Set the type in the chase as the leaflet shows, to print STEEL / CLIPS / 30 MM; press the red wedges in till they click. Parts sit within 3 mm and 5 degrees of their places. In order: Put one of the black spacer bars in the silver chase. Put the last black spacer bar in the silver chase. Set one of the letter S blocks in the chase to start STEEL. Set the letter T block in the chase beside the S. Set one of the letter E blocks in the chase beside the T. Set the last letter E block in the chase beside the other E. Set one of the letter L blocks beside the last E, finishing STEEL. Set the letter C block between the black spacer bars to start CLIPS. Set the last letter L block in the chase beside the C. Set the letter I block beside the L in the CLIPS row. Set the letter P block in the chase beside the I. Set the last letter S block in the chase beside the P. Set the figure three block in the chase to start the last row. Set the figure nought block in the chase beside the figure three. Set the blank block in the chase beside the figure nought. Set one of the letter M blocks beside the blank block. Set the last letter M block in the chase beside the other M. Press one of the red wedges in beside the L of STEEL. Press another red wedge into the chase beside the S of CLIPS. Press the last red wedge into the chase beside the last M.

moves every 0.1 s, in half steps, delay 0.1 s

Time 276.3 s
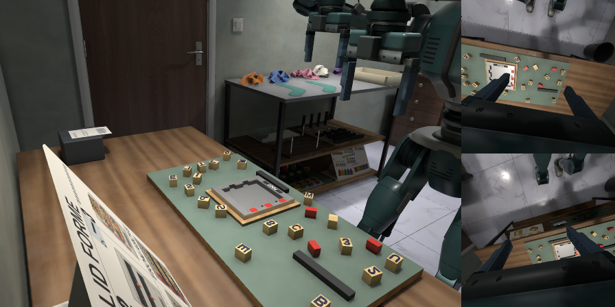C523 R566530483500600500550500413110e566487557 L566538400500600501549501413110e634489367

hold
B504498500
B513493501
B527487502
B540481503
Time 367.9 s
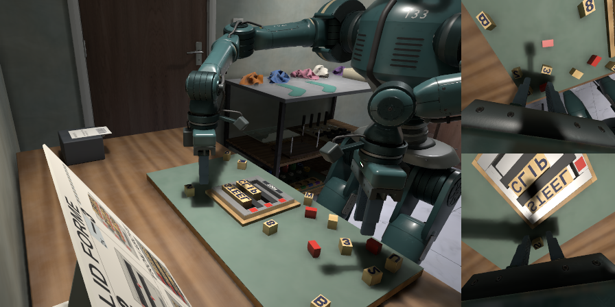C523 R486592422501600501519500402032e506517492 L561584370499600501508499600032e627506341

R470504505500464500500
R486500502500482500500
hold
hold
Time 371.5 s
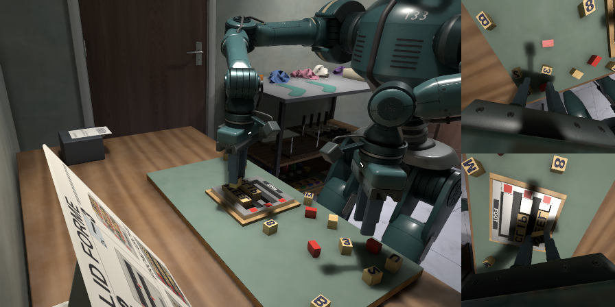C523 R510588416500600500444500417023e507513488 L561584370499600501508499600032e627506341

R549512487500550500500
R527510491498528499500
R508506497498512499500
R503504499
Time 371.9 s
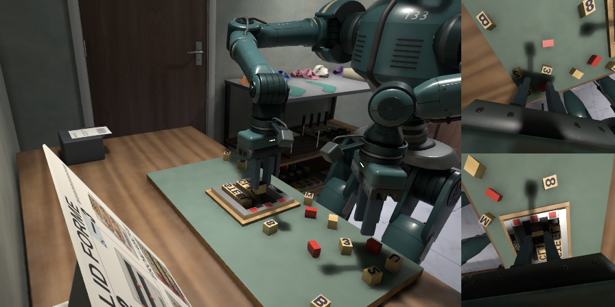C523 R522590413500600500417500444023e509514485 L561584370499600501508499600032e627506341

hold
hold
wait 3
R499504502
R498508504499498497500
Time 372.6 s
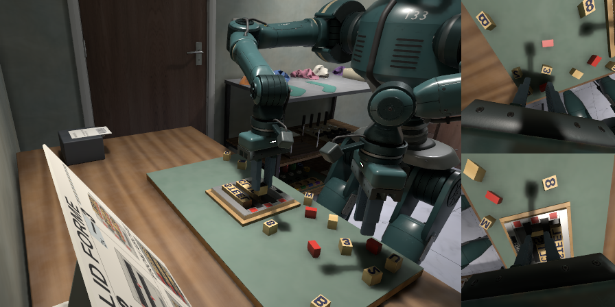C523 R522590413501600499416500446023e509515485 L561584370499600501508499600032e627506341

R498514504
R499516502
R500516500
R500514500
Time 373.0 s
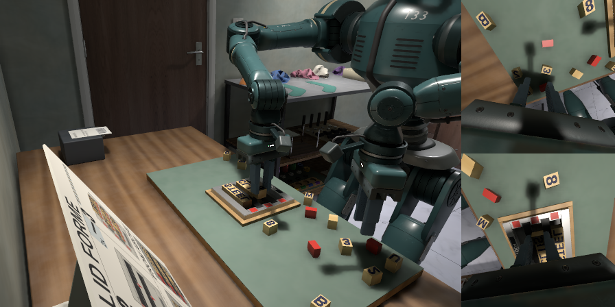C523 R522593413502600499417501445023e509516485 L561584371499600501508499600032e627506341

R500512500
R499512502
R499512502
R499510502
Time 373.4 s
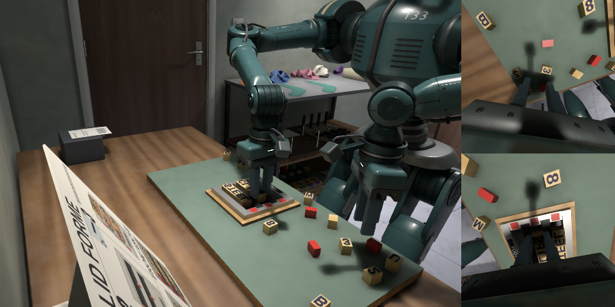C523 R522596413502600499417501445023e509518485 L561584370499600501508499600032e627506341

R500506500
R500504500
hold
hold
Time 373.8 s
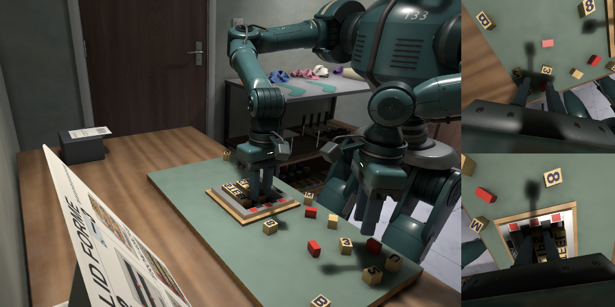C523 R522597413502600499417501445023e509519485 L561584370499600501508499600032e627506341

hold
R500500500500500500510
R500500500500500500509
hold
hold
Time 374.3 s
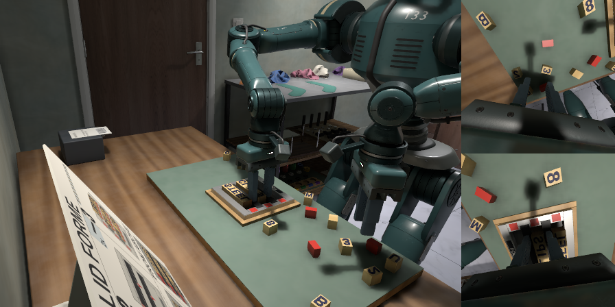C523 R522597413502600499416501445032e509519485 L561584370499600501508499600032e627506341

R500498500
R500494500
R500478500 L499504502
R500458500 L496508507
R499442502 L493518514
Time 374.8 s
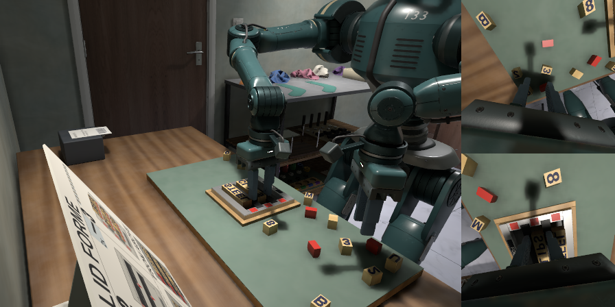C523 R522595413502600499417501445032e509518485 L561584371499600501508499600032e627506341

R497432505 L486532522
R492436523502494501500 L485536524
R483450550502486501500 L490526520
R473470583500476500500 L493512510
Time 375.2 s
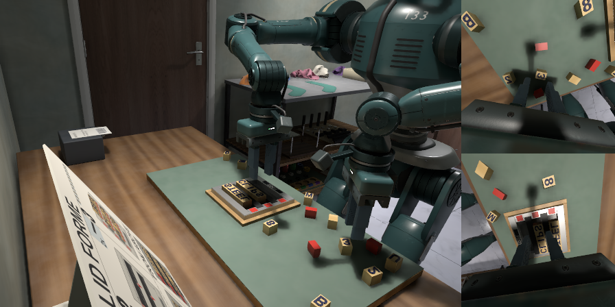C523 R521582415501600499417501444032e507511488 L558590375500600501508499600032e622509342

R463486609500468500500 L497504505
R458496625502464501500
R457502631502462501500e492490629
R456502633502462501500e503486632
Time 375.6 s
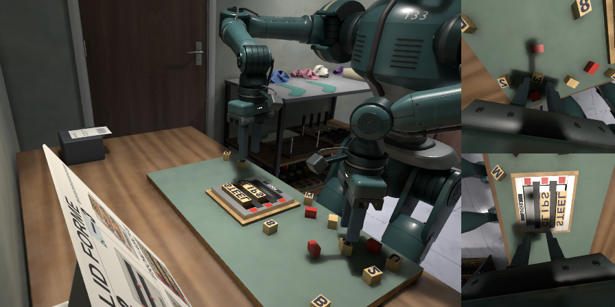C523 R514578436501600499431500428032e503507509 L558591376499600501508499600032e620510342

R456502633502462501500
R456502633503462499500
R456500633503462499500
R460500626503464499500
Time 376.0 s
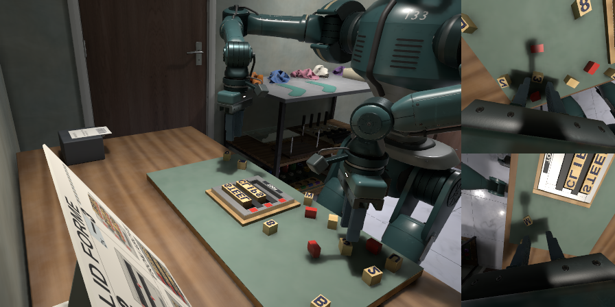C523 R505578463500600499453500412032e505506537 L558591376499600501508499600032e620510342

R464502612502466501500
R472502585502474501500
R484500548502486501500
R492500520503494499500
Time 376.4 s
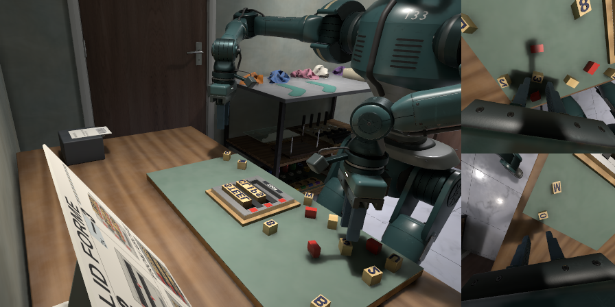C523 R497579486500600500475500403032e514507558 L558591376499600501508499600032e620510342

hold
R499500502
hold
hold
L499506497
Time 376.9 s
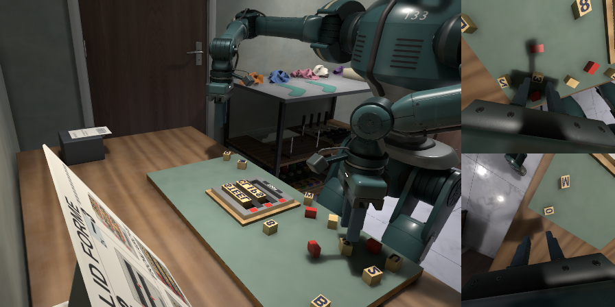C523 R496578489501600501477501403032e516507559 L558591376499600501508499600032e620510342

L499514497
L501522498
L501526498
L501524498
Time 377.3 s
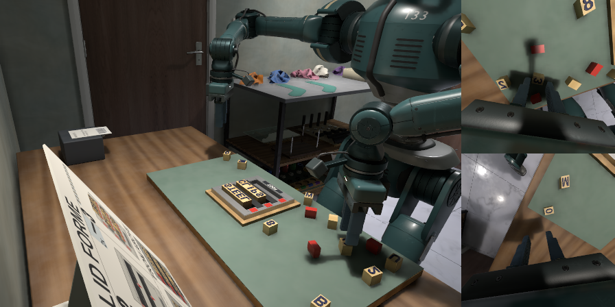C523 R496578489501600501477501403032e516507559 L558594376499600501508499600032e620511342

L500516500
L500508500
hold
hold
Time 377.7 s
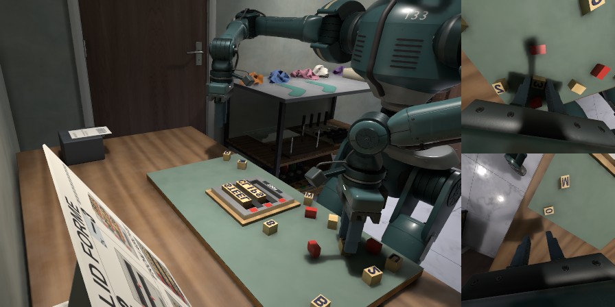C523 R496578489501600501477501403032e516507559 L558597375499600501508499600032e619513342

L500500500500500500482
hold
hold
hold
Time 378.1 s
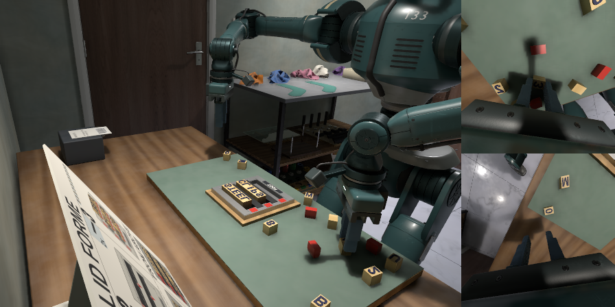C523 R496578489501600501477501403032e516507559 L558598375499600501508499600023e619513342

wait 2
L500494500
L500486500
L500468500
L497456501500502500500
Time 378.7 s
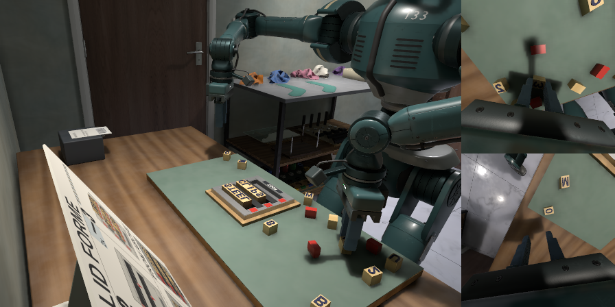C523 R496578489501600501477501403032e516507559 L558596375499600501508499600023e619512342

Re500500500 L489454512500506500500e492474503
L480464530500514500500
L461478561500526500500
L444490586500538500500
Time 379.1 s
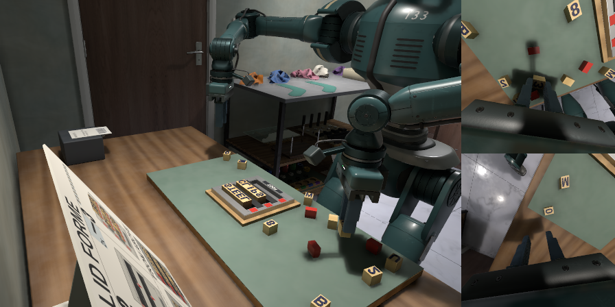C523 R496578489501600501477501403032e516507559 L556588378499600501513499599023e618508343

L433498603500544500500
L427500611500548500500
L426502612500550500500e392504570
L428500613500550500500
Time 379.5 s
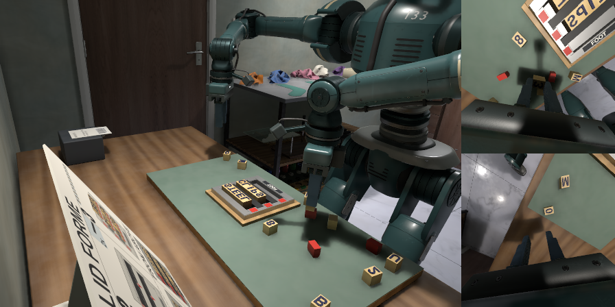C523 R496578489501600501477501403032e516507559 L543587398500600500542500591023e598509351

L426500612502550501500
L428502612502548501500
L434506601501544503500
L444508586499538502500
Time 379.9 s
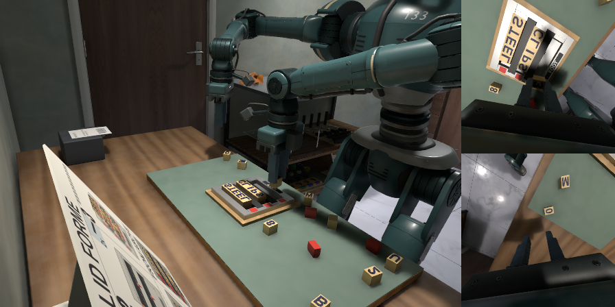C523 R496578489501600501477501403032e516507559 L528587421501600501571499570023e578511369

L462510555500526500500
L481510528502514501500
L494506508
L497504501
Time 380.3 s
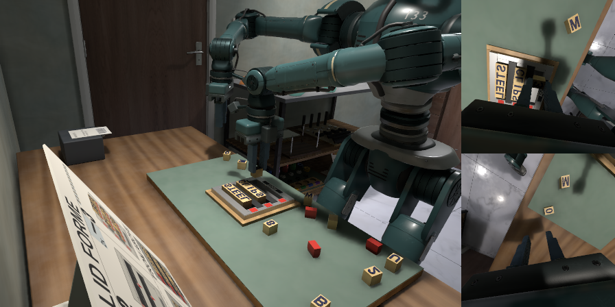C523 R496578489501600501477501403032e516507559 L520589435501600501584499555023e570514382

hold
hold
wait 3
L503504499
L503508499
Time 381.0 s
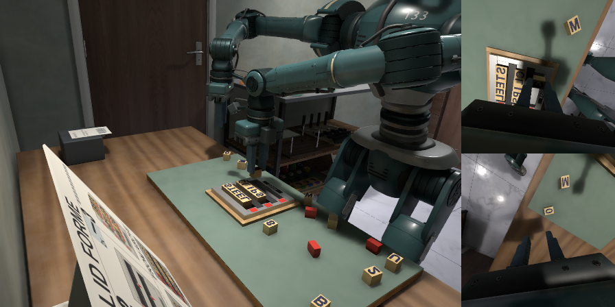C523 R496578489501600501477501403032e516507559 L519589435500600501584499554023e570514382

L503514499500502500500
L500516500
L500516500
L500514500
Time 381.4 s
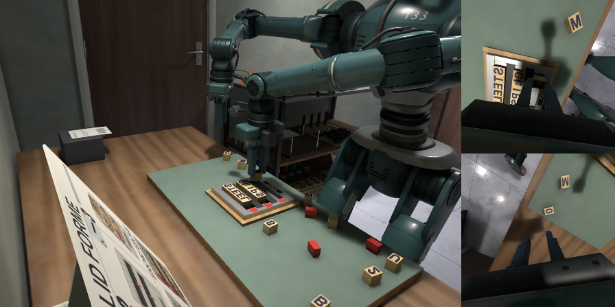C523 R496578489501600501477501403032e516507559 L520592435500600501584499554023e570516382

L499512502
L499512502
L499512502
L500510500
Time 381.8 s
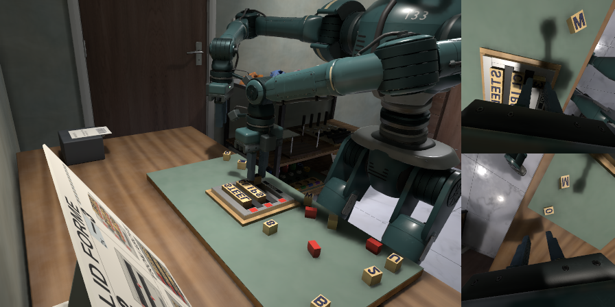C523 R496578489501600501477501403032e516507559 L519594435500600501584500554023e570517383

L500506500
L500504500
hold
hold
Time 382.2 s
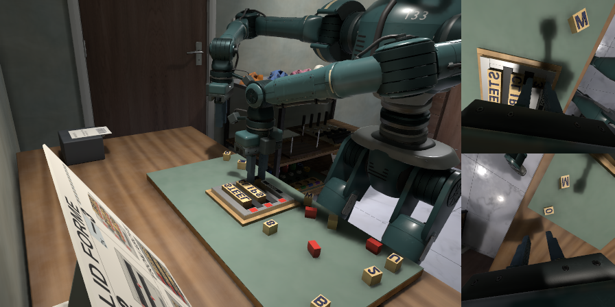C523 R496578489501600501477501403032e516507559 L519596435500600501584499554023e570518383

hold
L500500500500500500510
L500500500500500500509
hold
hold
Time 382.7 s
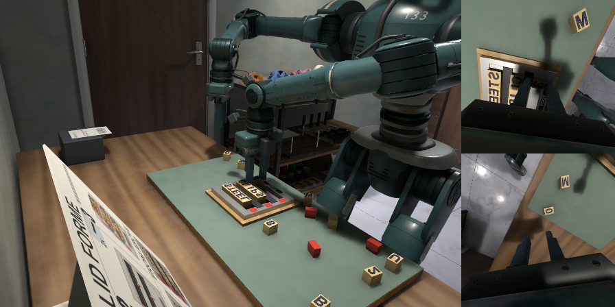C523 R496578489501600501477501403032e516507559 L519596435500600501584499554032e570518383

L500498500
L500492500
R501502498 L500478500
R503508495 L500460500
R508522484 L505450496500498500500
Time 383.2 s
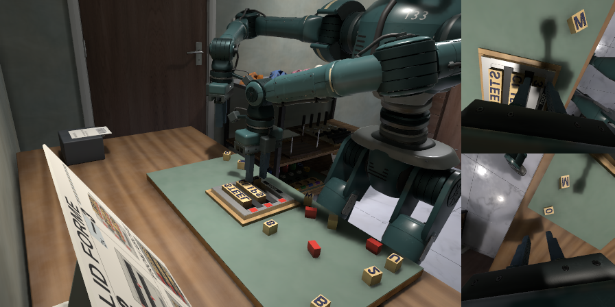C523 R496578489501600501477501403032e515507559 L519594435500600501584499554032e570517383

R517540471e482506470 L512450486500494500500
R523552460e475510462 L528464467500486500500
R525556457e474510455 L548482446500478500500
R521546464e481514463 L567496427500470500500
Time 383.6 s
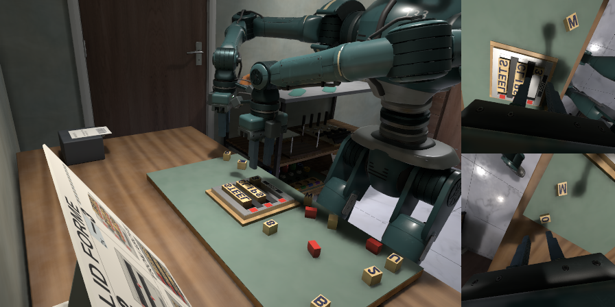C523 R499586483501600501477501403032e512509554 L522584432499600501582500558032e572511377

R512528477499500502500 L576498415500466500500
R506514489 L583500410498464499500e579480417
L584500408499462497500e584482424
L584500408499462497500e593488429
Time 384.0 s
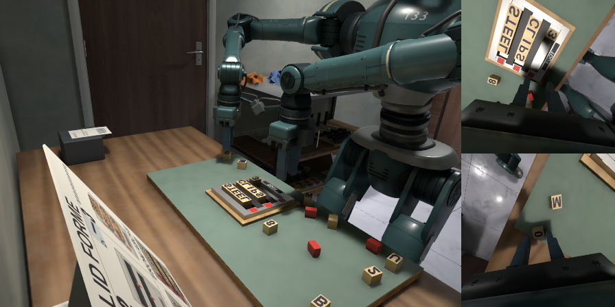C523 R502593478500600501477501403032e509511548 L537584415499600501566500575032e586508361

L584500408501462498500e600492437
L580502415500466500500
R500498500 L568500425498470499500
L552500444498476499500
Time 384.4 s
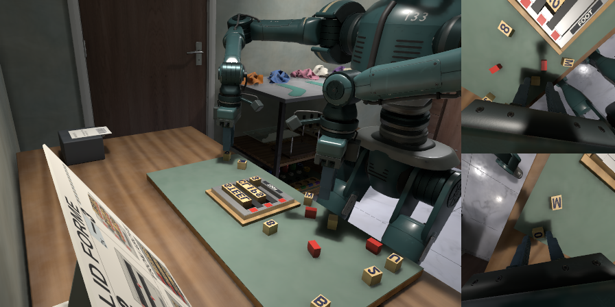C523 R502593478500600501477501403032e509512548 L554584397499600501544500590032e607506347

L532500465499486497500
L514500482499494497500
hold
hold
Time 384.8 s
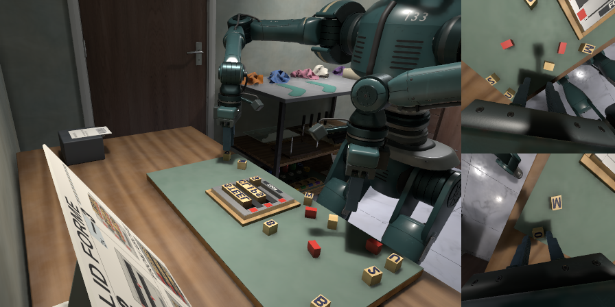C523 R502593478500600501477501403032e509512548 L562584388500600500533500594032e618506343

L500500500500500500500
hold
R500502500
R500508500
R500516500
R500522500
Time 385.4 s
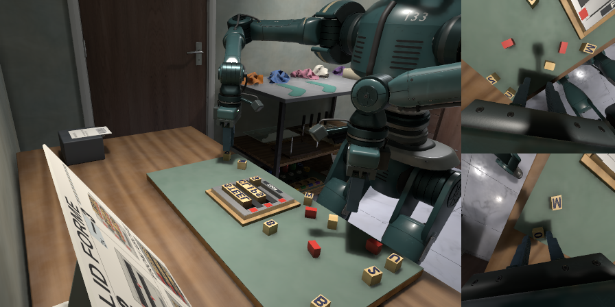C523 R502593478500600501477501403032e509512548 L562584388500600500533500594032e618506343

R500522500
R500518500
R500512500
R500506500
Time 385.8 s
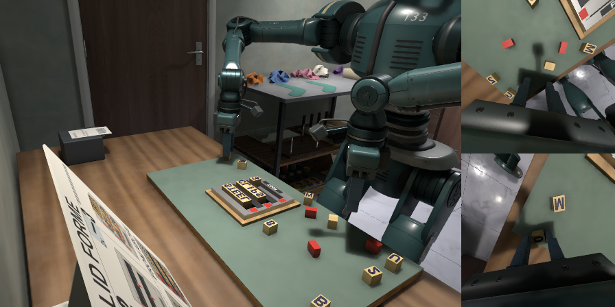C523 R503598478500600501477501403032e509514547 L562584388500600500533500594032e618506343

hold
hold
R500500500500500500482
hold
hold
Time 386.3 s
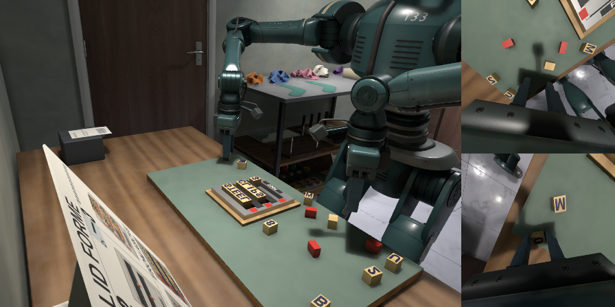C523 R503598478500600501477501403030e509514547 L562584388500600500533500594032e618506343

hold
hold
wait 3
R500494500
R500486500
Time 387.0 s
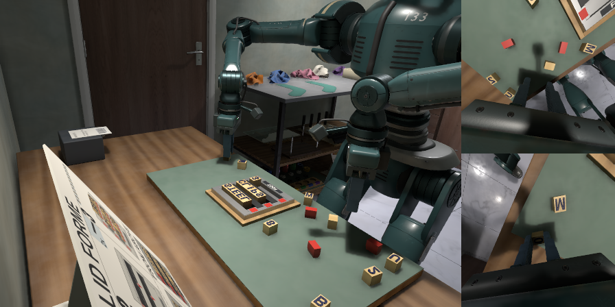C523 R503598478500600501477501403023e509514547 L562584388500600500533500594032e618506343

R500468500
R502454496
R507454486500506500500e497476494
R514464469500514500500
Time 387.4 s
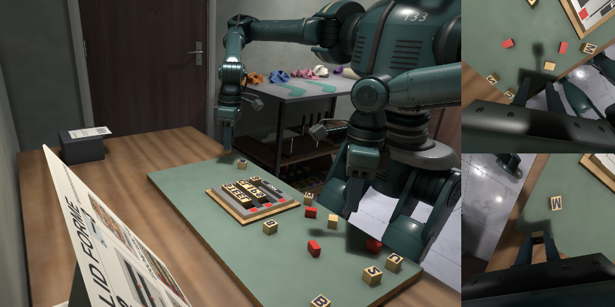C523 R503591477500600500477500403023e509512548 L562584388500600500533500594032e618506343

R525480439500528500500
R536494413500540500500
R544500394498548499500 L500500500
R547500387498550499500
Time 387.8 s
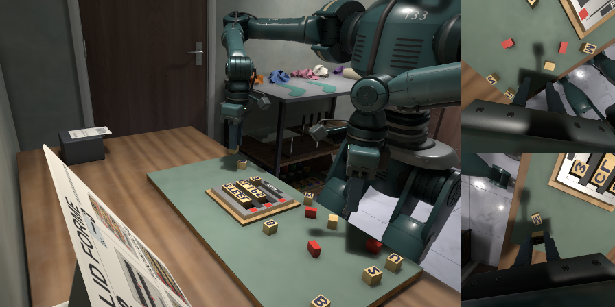C523 R509588464500600501456501410023e505510538 L562584388500600500533500594032e617506343

R548500385498552499500e487510383
R548502385498552499500e496508383
R545506397499546502500
R538508414499538502500
